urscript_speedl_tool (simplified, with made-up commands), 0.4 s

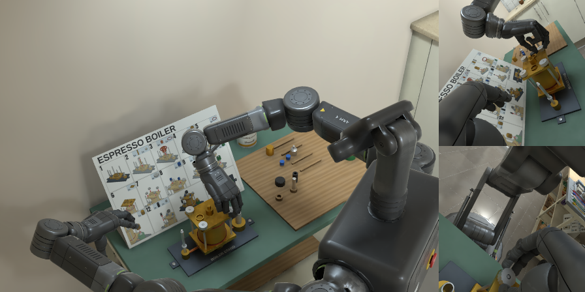R -36 1125 1004, 3 100 -3, 66 -4 -75, 17, tips 14 31 125, 24 64 126, 6 63 126, -10 40 65, -21 39 59. L -319 1073 856, 19 96 21, -61 28 -74, 96, tips 15 12 123, 21 -106 124, 4 -106 125, -13 -107 122, -28 -104 102. Base. Camera 1281, -4 66 75, 100 6 0

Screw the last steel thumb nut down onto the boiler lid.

right: speedl(in_tool([0.003, 0.002, 0.002, 0.01, -0.07, 1.89]), a=5)
right: rq_move(252)
right: set_thumb([0.001, 0.017, -0.005])
right: set_index([-0.002, -0.009, -0.002])
right: set_middle([0.000, -0.008, -0.003])
right: set_ring([0.000, 0.000, -0.007])
right: set_little([0.002, 0.001, -0.007])
left: speedl(in_tool([0.000, -0.001, 0.000, 0.00, 0.00, 0.00]), a=5)
left: rq_move(0)
left: set_thumb([0.000, 0.000, 0.000])
left: set_index([0.000, 0.000, 0.000])
left: set_middle([0.000, 0.000, 0.000])
left: set_ring([0.000, 0.000, 0.000])
left: set_little([0.000, 0.000, 0.000])
set_base([0.000, 0.000, 0.000])
